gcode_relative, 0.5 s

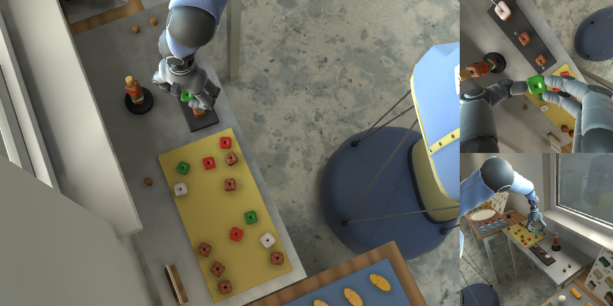R 747 -172 172, 1 0 -100, -87 49 -1, 26, tips 0 -26 158, 15 23 160, -15 22 160. Base. Camera 717 324 1342, -4 -28 -96, -99 15 0

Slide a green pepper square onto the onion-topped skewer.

G91 G1 X10.3 Y-116.5 Z33.9 A0.1 B0.4 C17.3 S11.0
